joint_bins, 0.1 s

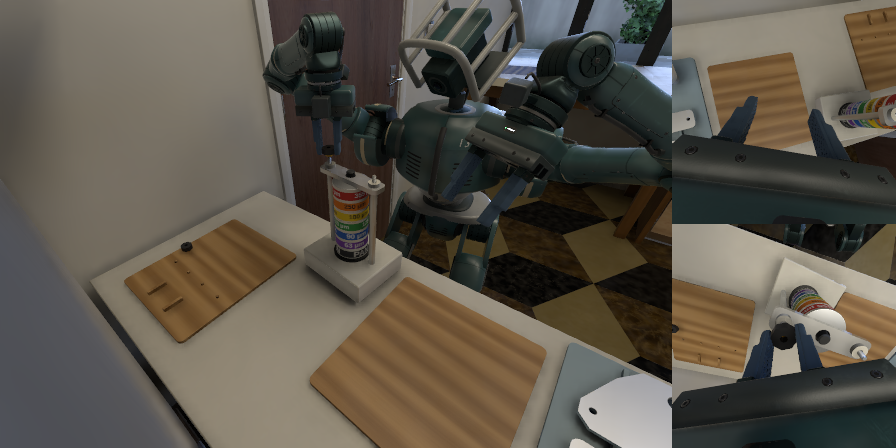R joints 141 39 -101 94 -49 108 -142, 377 -177 309, 0 1 -100, -33 94 1, 27. L joints 118 42 -76 95 -78 87 23, 492 128 321, 47 -34 -81, -59 -81 0, 63. Torso joints 243. Base. Camera 914 168 573, -69 -43 -59, -50 86 -4

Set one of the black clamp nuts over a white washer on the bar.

128 129 128 131 128 127 129 37 128 128 128 128 128 128 128 147 128 128 128 128
